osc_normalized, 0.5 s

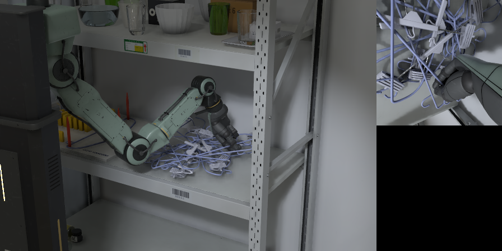R 617 -363 70, -11 -75 -66, 69 42 -59, 0, tips 19 54 147, 30 63 149, 7 61 148, -14 49 73. Base. Camera -1274 -1101 901, 84 41 -35, 44 -90 -1

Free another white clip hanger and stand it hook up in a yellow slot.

[0.033, -0.004, 0.115, 0.110, -0.176, -0.053, 1.00, -0.009, -0.059, 0.032, 0.010, 0.030, 0.015, 0.004, 0.027, 0.017, 0.000, 0.011, -0.031, 0.000, 0.000, 0.000]
